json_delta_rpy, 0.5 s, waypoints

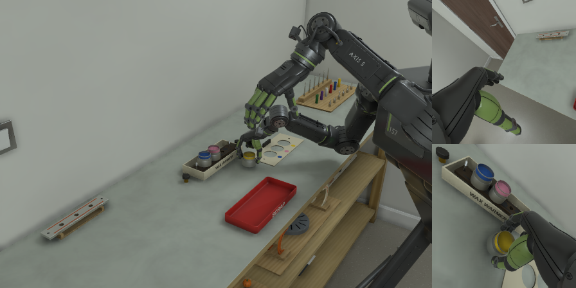R 362 -487 34, 0 -1 -100, 60 -80 1, 58, tips 15 10 124, 24 83 125, 6 84 126, -10 41 65, -21 39 60. L 534 44 450, 0 0 -100, -100 0 0, 96, tips 15 12 123, 21 -106 124, 4 -106 125, -13 -107 122, -28 -104 102. Base. Camera 964 929 885, -28 -84 -46, -95 31 0

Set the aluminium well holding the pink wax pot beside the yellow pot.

{"right": {"position": {"x": 6.4, "y": -12.6, "z": 60.0}, "rotation": {"roll": 0.1, "pitch": 0.4, "yaw": 0.1}, "thumb": {"thumb_x": 0.1, "thumb_y": -0.5, "thumb_z": 0.0}, "index": {"index_x": 0.0, "index_y": 0.6, "index_z": 0.0}, "middle": {"middle_x": -0.1, "middle_y": 0.5, "middle_z": 0.0}, "ring": {"ring_x": 0.0, "ring_y": -1.0, "ring_z": 1.0}, "little": {"little_x": -0.1, "little_y": 0.1, "little_z": -0.6}}, "left": {"position": {"x": -0.1, "y": -0.1, "z": 0.0}, "rotation": {"roll": -0.1, "pitch": -0.1, "yaw": 0.0}}, "base": {"forward": 0.0, "left": 0.1, "turn_left": 0.0}}
